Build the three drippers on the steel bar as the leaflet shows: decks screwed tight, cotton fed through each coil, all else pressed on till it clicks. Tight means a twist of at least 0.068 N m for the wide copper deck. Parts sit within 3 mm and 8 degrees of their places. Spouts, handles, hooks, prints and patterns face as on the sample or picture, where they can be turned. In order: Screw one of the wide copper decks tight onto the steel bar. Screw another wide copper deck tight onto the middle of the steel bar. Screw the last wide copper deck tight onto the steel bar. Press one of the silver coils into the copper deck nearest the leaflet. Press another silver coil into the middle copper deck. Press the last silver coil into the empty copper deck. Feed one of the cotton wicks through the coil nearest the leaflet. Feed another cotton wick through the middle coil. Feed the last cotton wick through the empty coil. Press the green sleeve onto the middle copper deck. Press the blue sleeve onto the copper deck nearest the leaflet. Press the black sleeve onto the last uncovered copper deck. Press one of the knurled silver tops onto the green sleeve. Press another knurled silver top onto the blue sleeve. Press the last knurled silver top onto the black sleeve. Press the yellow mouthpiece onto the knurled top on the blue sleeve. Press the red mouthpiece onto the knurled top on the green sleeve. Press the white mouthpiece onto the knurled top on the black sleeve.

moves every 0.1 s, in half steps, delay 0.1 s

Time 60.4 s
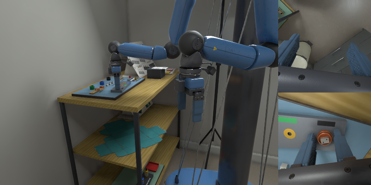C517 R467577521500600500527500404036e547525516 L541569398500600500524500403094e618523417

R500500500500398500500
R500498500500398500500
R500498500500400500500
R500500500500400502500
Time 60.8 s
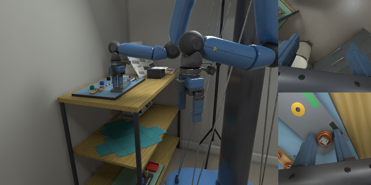C517 R467577521500600500587500450036e547525516 L541569398500600500524500403094e618523417

R500500500500398502500
R500500500502398500500
R500500500502398500500
R500500500500402500489
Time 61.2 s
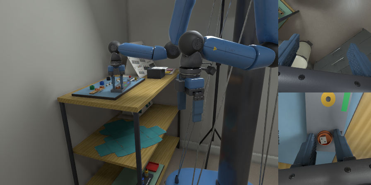C517 R467577521500600500597500525036e547525516 L541569398500600500524500403094e618523417

R500500500500414500500
R500498500500432500500
R502498500500460500500
R502498500500484500500
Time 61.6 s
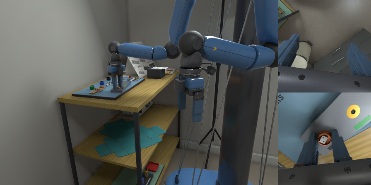C517 R467577521500600500567500574028e547525516 L541569398500600500524500403094e618523417

R502498500500476500500
R500498500500456500495
R500498500500448500500
R502498500500452500510
